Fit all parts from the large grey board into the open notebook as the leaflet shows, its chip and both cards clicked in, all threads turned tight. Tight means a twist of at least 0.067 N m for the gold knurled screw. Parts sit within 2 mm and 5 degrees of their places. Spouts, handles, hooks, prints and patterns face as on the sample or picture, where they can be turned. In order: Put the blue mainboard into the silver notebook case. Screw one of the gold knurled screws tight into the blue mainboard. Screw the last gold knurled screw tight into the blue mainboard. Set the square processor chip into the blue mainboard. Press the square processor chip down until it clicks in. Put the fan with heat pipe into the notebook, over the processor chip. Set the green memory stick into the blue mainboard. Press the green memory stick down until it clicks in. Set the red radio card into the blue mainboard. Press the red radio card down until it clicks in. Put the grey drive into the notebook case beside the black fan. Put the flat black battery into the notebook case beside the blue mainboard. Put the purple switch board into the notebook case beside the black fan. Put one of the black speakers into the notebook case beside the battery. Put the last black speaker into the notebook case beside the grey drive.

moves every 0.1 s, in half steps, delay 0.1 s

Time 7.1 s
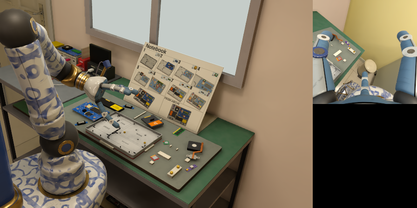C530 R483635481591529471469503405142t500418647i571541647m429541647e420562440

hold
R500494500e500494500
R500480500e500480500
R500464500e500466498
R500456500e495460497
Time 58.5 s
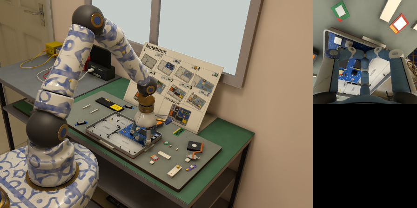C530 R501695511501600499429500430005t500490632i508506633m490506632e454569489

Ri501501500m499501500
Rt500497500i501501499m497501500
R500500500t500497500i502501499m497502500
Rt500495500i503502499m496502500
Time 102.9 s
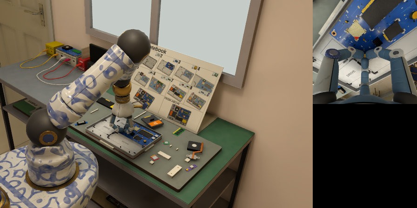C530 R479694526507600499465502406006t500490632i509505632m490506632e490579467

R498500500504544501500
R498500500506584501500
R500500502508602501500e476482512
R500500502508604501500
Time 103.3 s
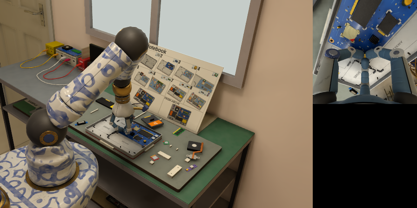C530 R479694526506600500436504423006t500489632i510505632m491506632e487576468

R500500500506604501500i496499498
R500500500506606501500
R500500500506604499500
R500500500506604499500
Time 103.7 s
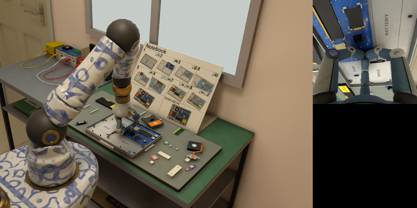C530 R479694526506600500400506493006t500490632i510505631m490506632e481572471

R500500500508604501500i496499499
R500500500508604501500
R500500500506604501500
R500500502506604501500
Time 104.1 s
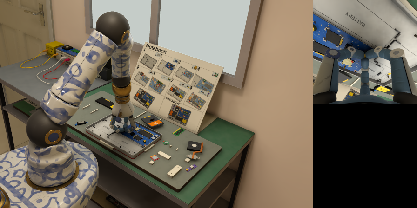C530 R479694526506600501426504567006t500490632i510505632m490506632e473569475

R500500502506604501500t500504498i495499497m505497497
R500500500506604501500e476496512
R500502500508602499500t500505497i493498496m506497496
R500502500508602499500
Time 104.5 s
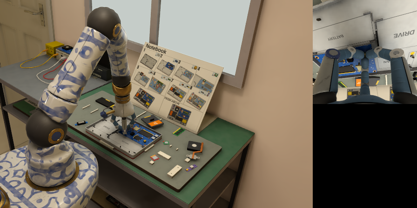C530 R478694526506600500497500600005t500490632i509505632m490506632e467567478

R500500502506604501500t500506497i492497495m507495495
R500500502506604501500t500506496i491497494m508495494
R500502500508604501500
R502502500508604501500t500507495i490496493m510494493
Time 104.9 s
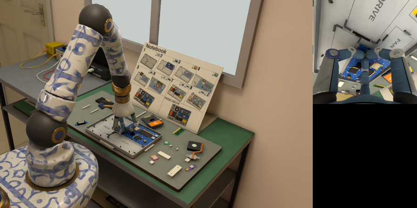C530 R478694527506600500570496571005t500490632i509506632m491506632e460566481

R502500500506602501500
R502500500506602501500
R500502500508604499500
R500502500508604499500e476500514
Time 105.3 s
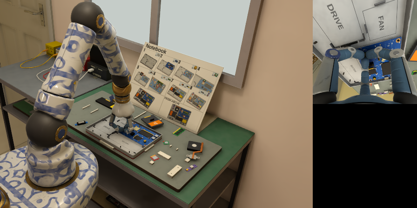C530 R478694527505600501600495500005t500490632i509506632m491506632e454566484

R500500500506604501500
R500500500506604501500
R500500500506602501500
R500500500508602501500
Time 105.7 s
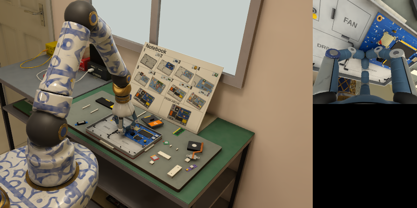C530 R478694527506600500568497427005t500490632i509506632m491506632e449566487

R500500500508604499500
R500500500506604499500
R498500500506604501500
R498500500506594501500
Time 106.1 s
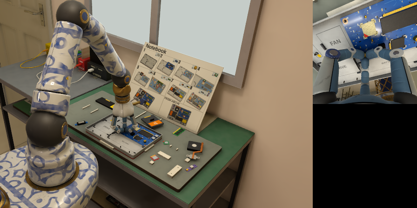C530 R478694527505600501495501400005t500490632i509506632m491506632e442567491

R500500500504558499500
R500500500502520498500
hold
Ri489496492m509495493
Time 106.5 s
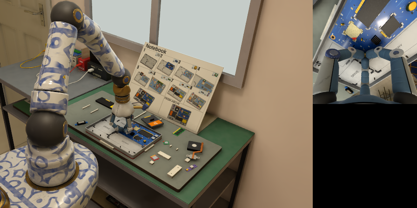C530 R478694527506600501451504413005t500490632i509506632m491506632e438568493

Rt500506496i491497494m507496495
Rt500502498i497499498m503499498
Rt500499500i501500500m499500500
Rt500498500i501501500m499501500
Rt500497500i502501500m498501500
Rt500497500i503502500m497502500
Rt500497500i504502500m497502500
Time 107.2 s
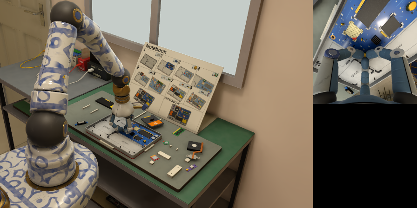C530 R478695527506600501451504413008t500488632i510506632m490507632e437568493

Rt500497500
hold
Rm499500500
hold
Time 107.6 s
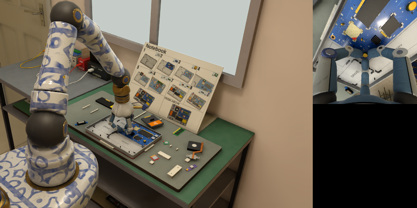C530 R478695527506600501451504413016t500484632i514508632m487508632e437568493

Rt500499501m499500501
R500500500500492500500
R500500500496456501500
R500498498494418501500
R500496500494400499500
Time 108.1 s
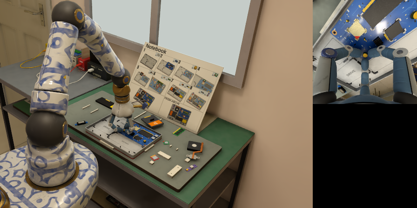C530 R478695527506600500473502404017t500484633i514508632m486508633e439568492

R500496500494398499500
R500498500492398499500
R502500500492396499500
R500500500494396501500
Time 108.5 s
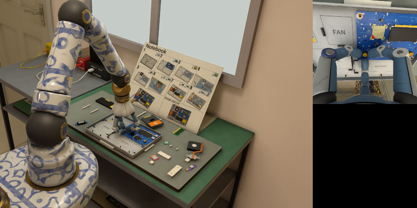C530 R478694527506600500550497413017t500484633i514508632m486508633e444566489

R500500500494396501500
R500500498492396499500
R500500498492396499500
R500498500492396499500
